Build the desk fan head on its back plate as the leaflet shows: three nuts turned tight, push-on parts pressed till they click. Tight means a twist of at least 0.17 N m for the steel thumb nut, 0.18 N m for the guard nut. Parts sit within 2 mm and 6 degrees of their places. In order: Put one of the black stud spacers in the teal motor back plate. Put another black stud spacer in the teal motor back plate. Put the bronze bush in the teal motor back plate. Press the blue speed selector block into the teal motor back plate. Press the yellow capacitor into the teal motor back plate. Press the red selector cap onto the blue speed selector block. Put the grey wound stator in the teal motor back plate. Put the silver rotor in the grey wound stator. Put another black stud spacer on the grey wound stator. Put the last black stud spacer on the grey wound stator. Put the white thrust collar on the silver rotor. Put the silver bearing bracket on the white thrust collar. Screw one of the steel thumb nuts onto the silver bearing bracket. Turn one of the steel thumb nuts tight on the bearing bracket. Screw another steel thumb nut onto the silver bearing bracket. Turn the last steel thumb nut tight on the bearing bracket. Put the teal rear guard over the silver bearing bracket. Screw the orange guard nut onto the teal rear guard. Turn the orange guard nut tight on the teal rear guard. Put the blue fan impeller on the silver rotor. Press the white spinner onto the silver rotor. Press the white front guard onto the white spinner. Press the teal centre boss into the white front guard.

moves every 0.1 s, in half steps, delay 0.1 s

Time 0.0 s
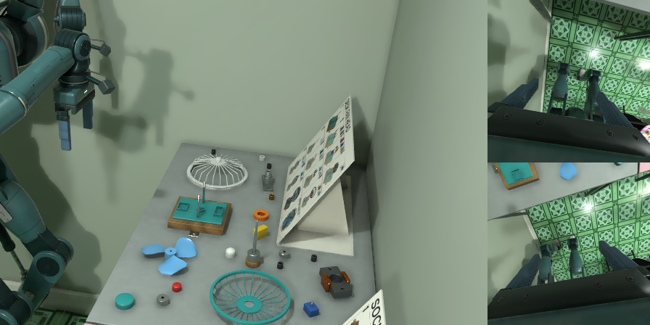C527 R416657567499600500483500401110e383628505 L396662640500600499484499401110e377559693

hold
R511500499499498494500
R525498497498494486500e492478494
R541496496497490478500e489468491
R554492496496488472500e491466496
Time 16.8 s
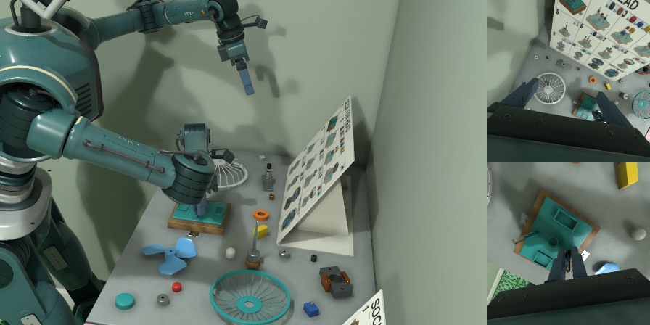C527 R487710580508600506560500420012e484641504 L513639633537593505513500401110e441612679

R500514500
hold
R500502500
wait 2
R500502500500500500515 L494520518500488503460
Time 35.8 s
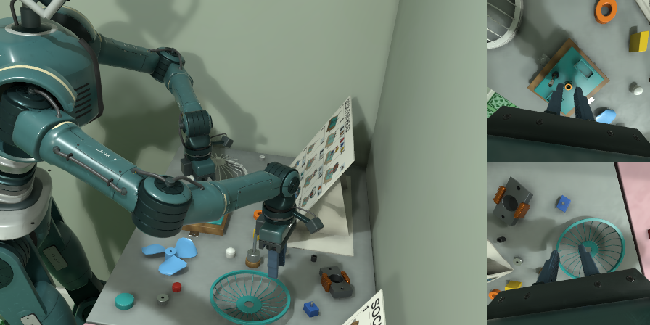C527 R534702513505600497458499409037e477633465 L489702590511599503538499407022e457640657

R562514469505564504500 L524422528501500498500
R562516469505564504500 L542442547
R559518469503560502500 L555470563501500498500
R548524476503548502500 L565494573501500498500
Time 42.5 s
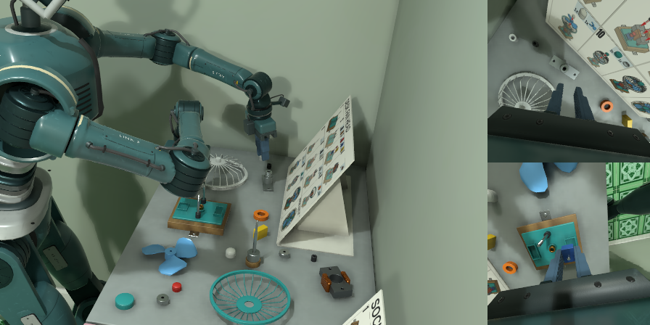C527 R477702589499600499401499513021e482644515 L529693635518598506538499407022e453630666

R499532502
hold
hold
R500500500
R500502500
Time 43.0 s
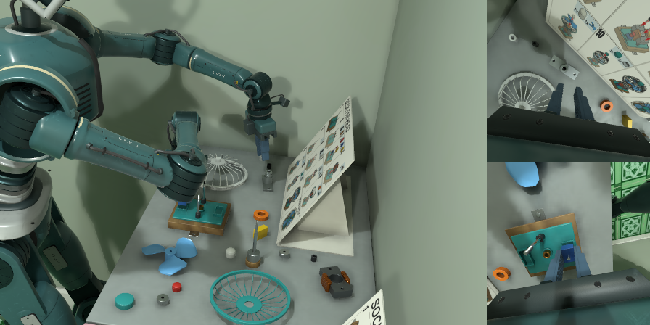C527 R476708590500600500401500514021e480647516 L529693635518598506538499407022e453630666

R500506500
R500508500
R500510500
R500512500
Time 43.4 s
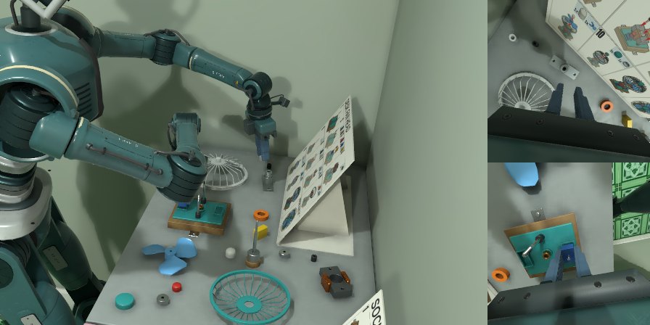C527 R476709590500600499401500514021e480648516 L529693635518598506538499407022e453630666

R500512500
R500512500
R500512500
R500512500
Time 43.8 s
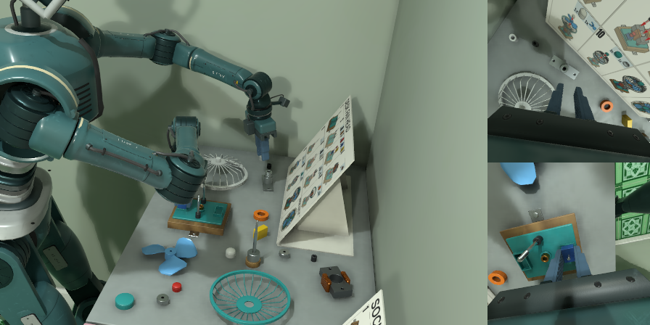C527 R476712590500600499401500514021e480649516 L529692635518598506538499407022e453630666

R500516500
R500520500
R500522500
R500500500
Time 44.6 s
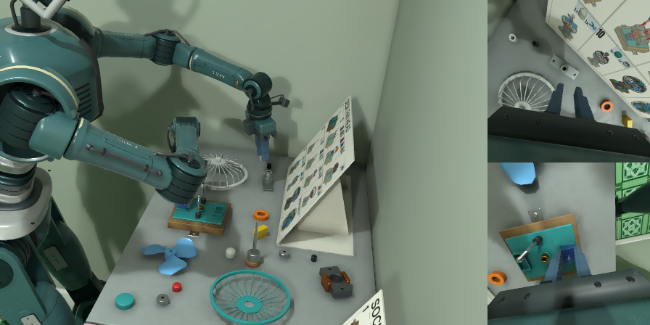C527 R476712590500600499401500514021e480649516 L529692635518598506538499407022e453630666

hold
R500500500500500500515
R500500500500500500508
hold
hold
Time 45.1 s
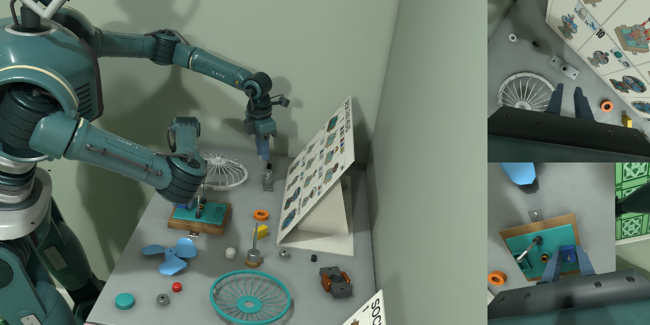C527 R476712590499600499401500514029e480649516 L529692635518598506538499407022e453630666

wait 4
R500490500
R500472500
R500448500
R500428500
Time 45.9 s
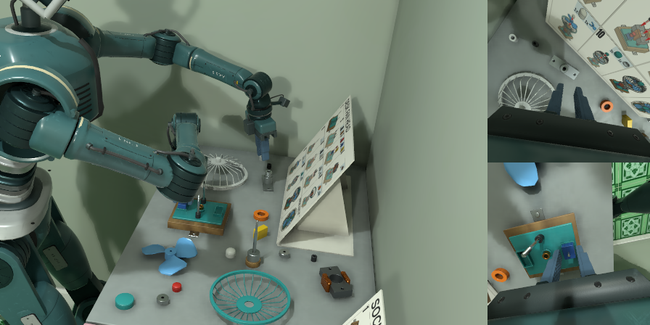C527 R476708590500600499401500514029e480648516 L529693635518598506538499407022e453630666

R515418497500492500522
R538422486499480502500
R565448477499468502500
R587488468500456500500
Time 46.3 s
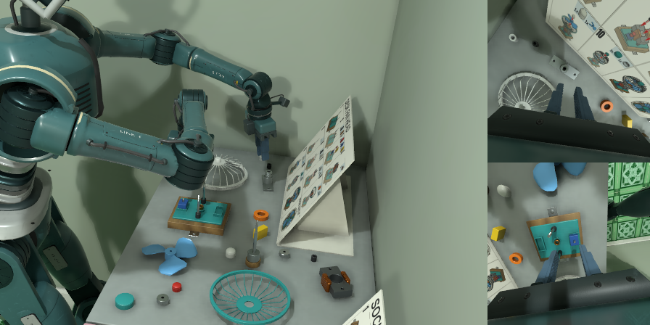C527 R482692588499600499400499504045e484640515 L529692635518598506538499407022e453630666

R596518467500452500500
R597532466500450500500
R597536466500450500500
R597538466500450500500
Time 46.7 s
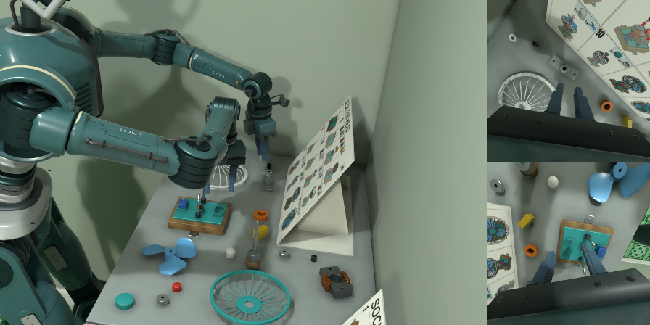C527 R504696580499600499406499466051e486636509 L529693635518598506538499407022e453630666

R597538466500450500500
R594540466501452498500
R579540472501460498500
R556540480501470498500
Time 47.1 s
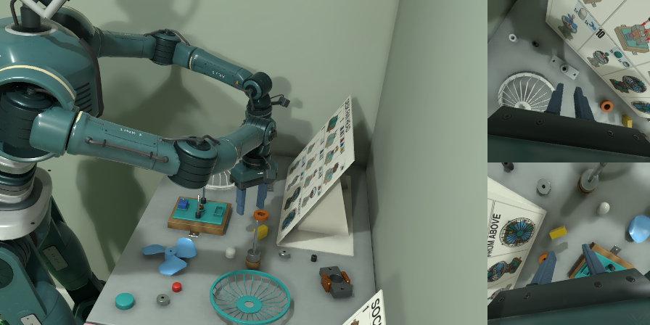C527 R522704574499600500420499439051e486636510 L529692635518598506538499407022e453630666

R531530489500482497500
R512514497498492499500
hold
hold
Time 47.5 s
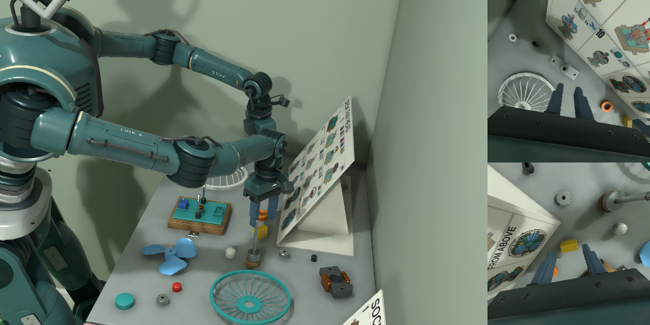C527 R527708572499600499428499431051e485638514 L529692635518598506538499407022e453630666

R499520502501500498500
R498538499501502498500
R498544499
R500536500
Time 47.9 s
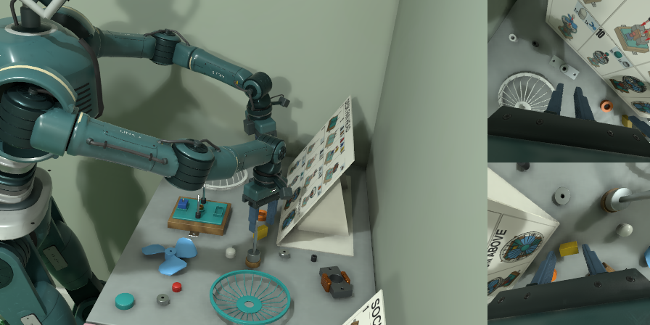C527 R527713572499600500427499431051e484639514 L529693635518598506538499407022e453630666

R499522502
hold
hold
R500498500500500500460
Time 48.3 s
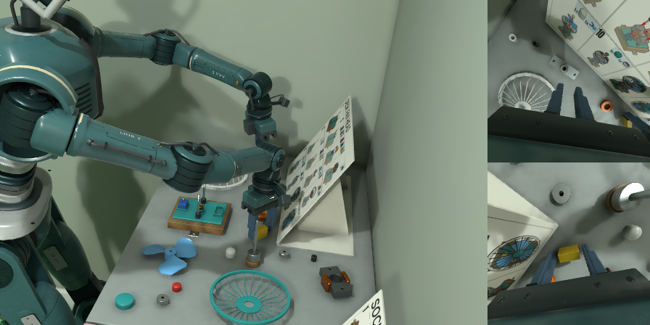C527 R527717572500600500427499431051e483642516 L529693635518598506538499407022e453630666

R501498498500500500460
R500500500500500500460
R500500500500500500463
hold
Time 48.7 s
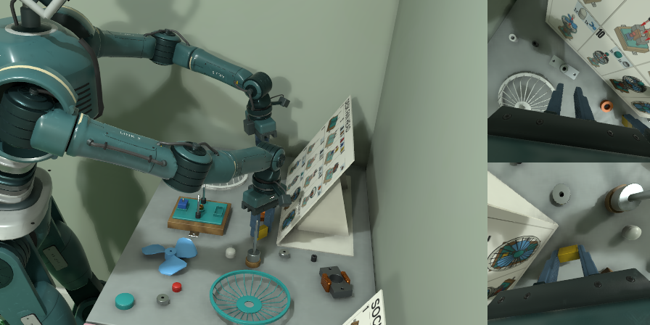C527 R527717572500600500427500431035e483642516 L529692635518598506538499407022e453630666

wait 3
R500494500
R496484502500496500500
R476470515500482500500
R452460526500468500500
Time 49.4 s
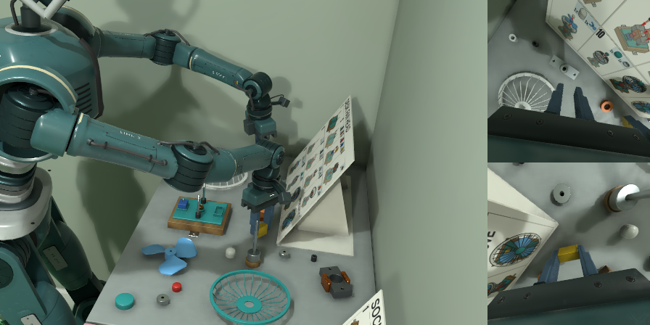C527 R527715572500600500429500430035e483641515 L529693635518598506538499407022e453630666

R432460539500454500500
R423464542500444500500
R419472544499442502500
R420478545499444502500
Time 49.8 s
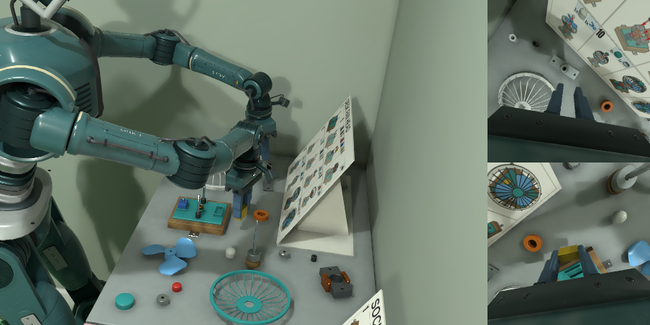C527 R510706581500600500462500407035e485637513 L529693635518598506538499407022e453630666

R435494536500456503500
R456508524502470501500
R479510511500484500500
R492504504
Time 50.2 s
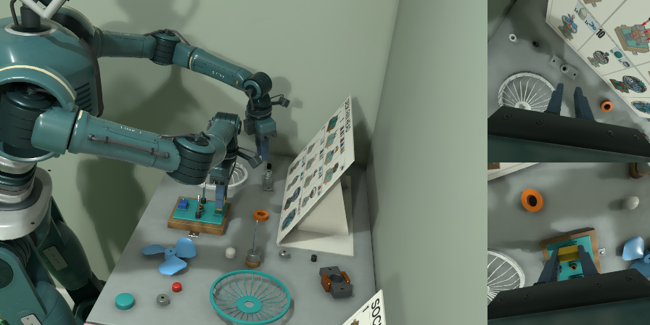C527 R500706587500600500485500401035e484637515 L529693635518598506538499407022e453630666

hold
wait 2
R503506500
R503510500
R500512500
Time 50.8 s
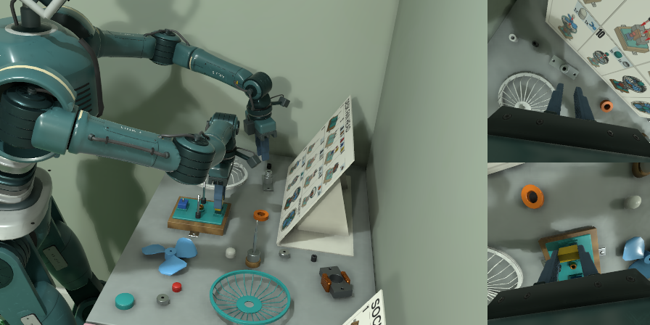C527 R500707587500600500486500401035e484638516 L529692635518598506538499407022e453630666

R500510500
R501512498
R501512498
R501514498
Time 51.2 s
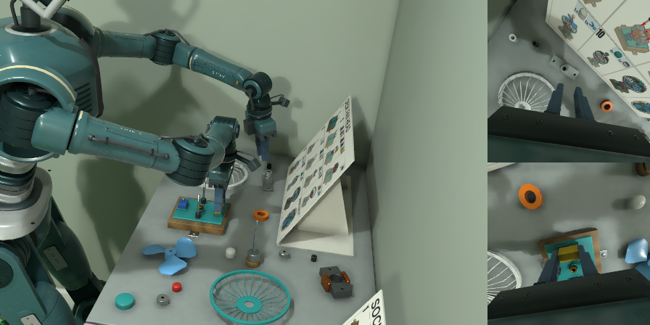C527 R500709587500600500486500401035e484639516 L529692635518598506538499407022e453630666

R501516498499500502500
R501520498
R501522498
R501522498
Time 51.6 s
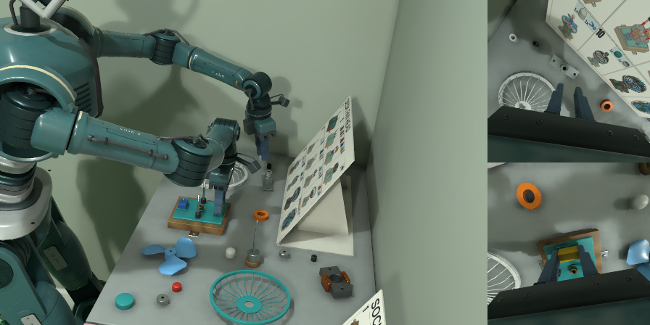C527 R500711587499600500486500401035e483639517 L529692635518598506538499407022e453630666

R501524498
R502502501
hold
R500502500
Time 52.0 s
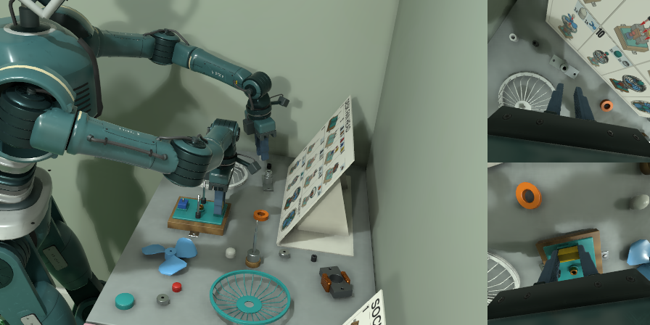C527 R500711587499600499486499401035e483639517 L529692635518598506538499407022e453630666

hold
hold
hold
R500500500
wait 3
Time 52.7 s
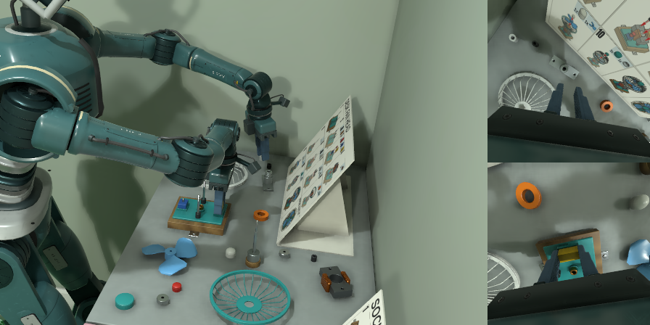C527 R500711587499600499486499401035e484639517 L529692635518598506538499407022e453630666

R500500500500500500514
R500500500500500500508
R501502498
hold
hold
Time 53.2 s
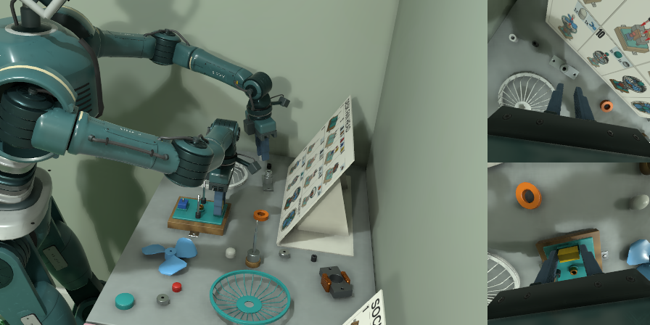C527 R500711587499600499486499401043e484639517 L529692635518598506538499407022e453630666

hold
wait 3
R500484500
R498460499
R493456480500498500500
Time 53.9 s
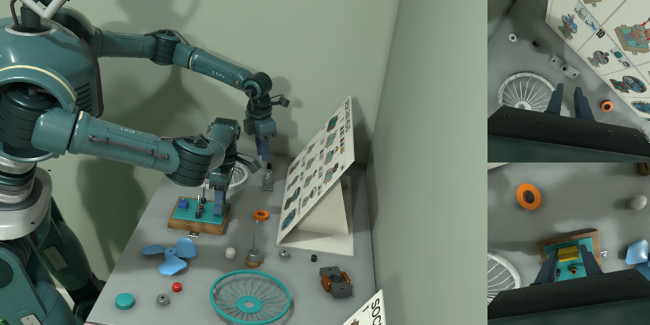C527 R500709587499600499486499401043e484639516 L529693635518598506538499407022e453630666

R486472452500492500492
R480490424500486500500
R475498411500482500500
R473504407500482500500
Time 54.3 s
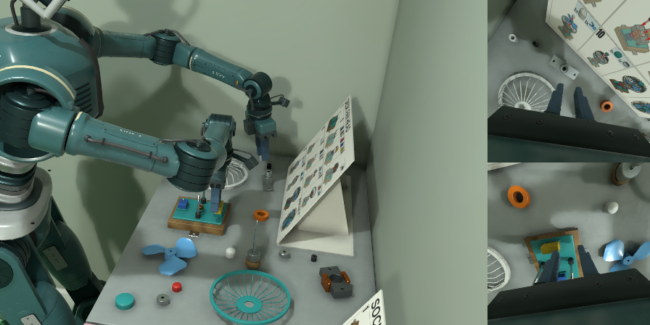C527 R497703575500600500493500400035e486635506 L529693635518598506538499407022e453630666

R473506404499480502500
R473508404499480502500
R473508404500480500500
R473508404500482500500
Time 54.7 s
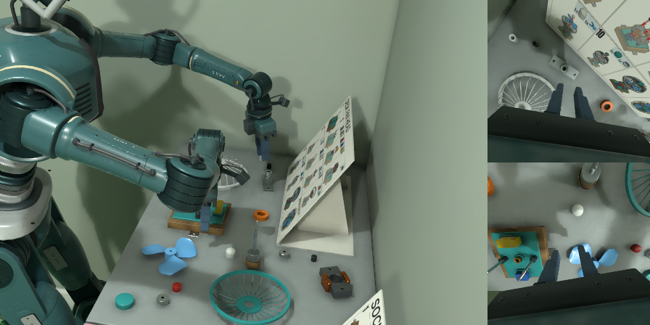C527 R491704555500600500508500400035e485634485 L529693635518598506538499407022e453630666

R473508404499482502500
R473508404499482502500
R473508404499480502500
R472508405500482500500
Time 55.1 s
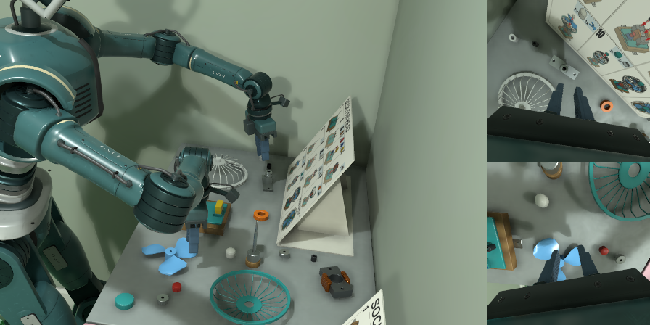C527 R485706535499600500521500402035e478632466 L529693635518598506538499407022e453630666

R472510408500482500500
R479516426499486502500
R486522449499490502500
R493518472
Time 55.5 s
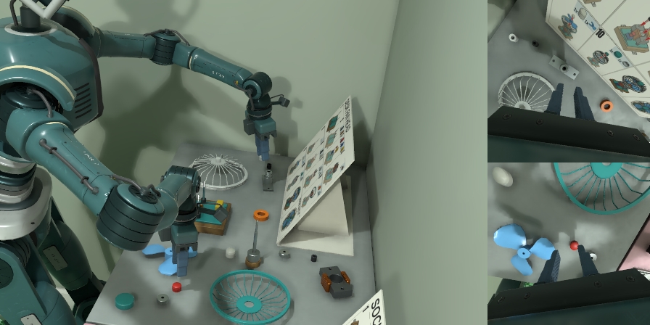C527 R479709517499600500533501406035e465630448 L529692635518598506538499407022e453630666

R497508490500498500500
hold
R500500500
hold
R503514500
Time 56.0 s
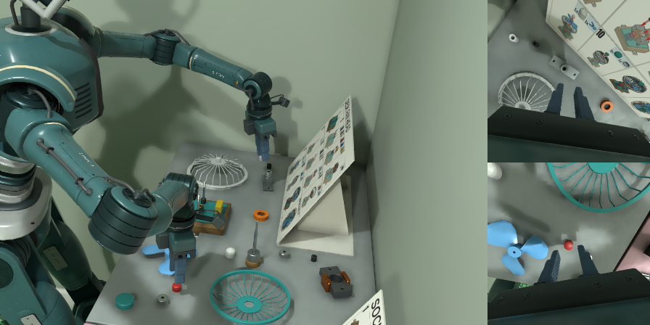C527 R479710516499600500534501406035e464630447 L529693635518598506538499407022e453630666

R504532501497500500500
R503542502
R502540501
R500526500
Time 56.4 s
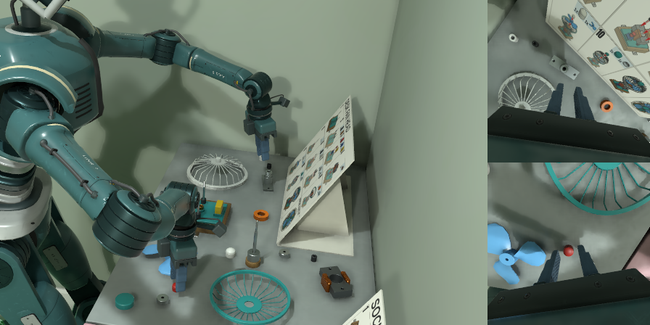C527 R480717516499600499534500406035e466632449 L529693635518598506538499407022e453630666

hold
hold
R500500500500500500465
R500500500
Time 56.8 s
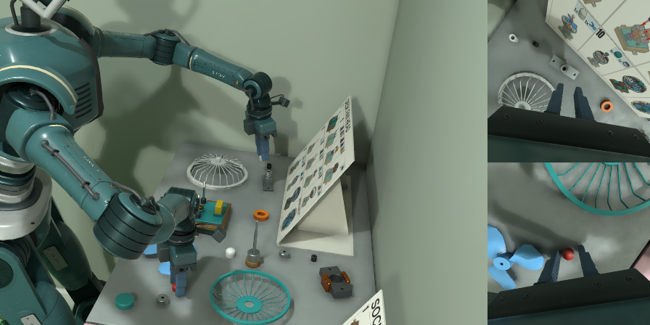C527 R480719516499600499534500406034e466634450 L529693635518598506538499407022e453630666

hold
hold
hold
hold
R500492500
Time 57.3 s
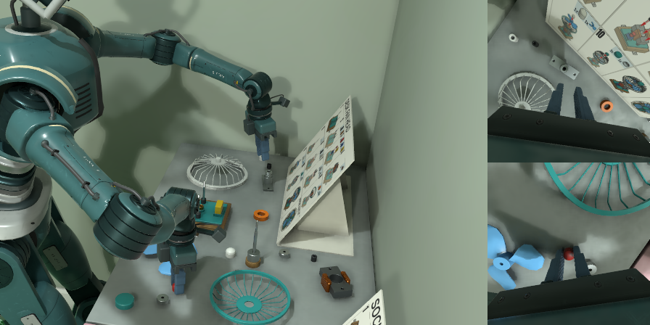C527 R480719516499600499534499406019e466634450 L529693635518598506538499407022e453630666

R499482502
R498462519
R497448540
R496450570
